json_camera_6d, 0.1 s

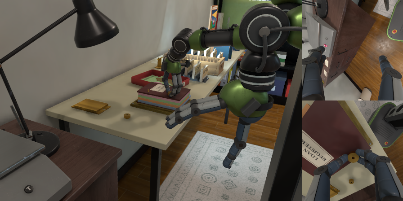R 83 -38 1110, -2 92 38, 51 34 -79, 17, tips 0 -18 145, 12 16 145, -12 17 146. L 100 80 520, -61 70 36, 78 59 18, 126, tips 0 75 145, 12 -74 147, -12 -74 147. Base. Camera 1286, 3 -92 -39
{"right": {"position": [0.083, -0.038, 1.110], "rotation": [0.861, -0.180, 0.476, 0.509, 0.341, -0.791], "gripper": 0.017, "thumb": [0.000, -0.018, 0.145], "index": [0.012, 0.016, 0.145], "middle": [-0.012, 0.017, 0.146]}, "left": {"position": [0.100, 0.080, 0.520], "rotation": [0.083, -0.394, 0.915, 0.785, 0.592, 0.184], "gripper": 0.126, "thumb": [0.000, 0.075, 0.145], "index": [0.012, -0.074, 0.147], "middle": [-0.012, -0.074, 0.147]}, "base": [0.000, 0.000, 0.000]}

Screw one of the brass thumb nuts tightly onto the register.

{"right": {"position": [0.083, -0.039, 1.111], "rotation": [0.996, -0.003, 0.089, 0.083, 0.390, -0.917], "gripper": 0.002, "thumb": [0.000, -0.011, 0.143], "index": [0.012, 0.012, 0.144], "middle": [-0.012, 0.010, 0.144]}, "left": {"position": [0.100, 0.080, 0.520], "rotation": [0.083, -0.394, 0.915, 0.785, 0.591, 0.183], "gripper": 0.126, "thumb": [0.000, 0.075, 0.145], "index": [0.012, -0.074, 0.147], "middle": [-0.012, -0.074, 0.147]}, "base": [0.000, 0.000, 0.000]}
